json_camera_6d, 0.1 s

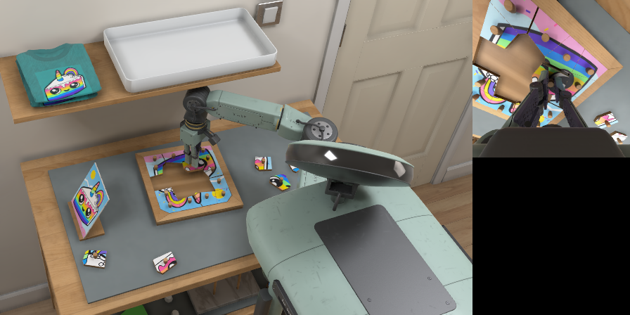R -132 4 1952, -8 70 71, 58 -54 61, 9. Base. Camera 1463, 9 -70 -71
{"arm": {"position": [-0.132, 0.004, 1.952], "rotation": [-0.814, -0.458, 0.358, 0.575, -0.544, 0.611], "gripper": 0.009}, "base": [0.000, 0.000, 0.000]}

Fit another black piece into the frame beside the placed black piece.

{"arm": {"position": [-0.132, 0.005, 1.954], "rotation": [-0.812, -0.463, 0.355, 0.576, -0.544, 0.609], "gripper": 0.007}, "base": [0.000, 0.000, 0.000]}
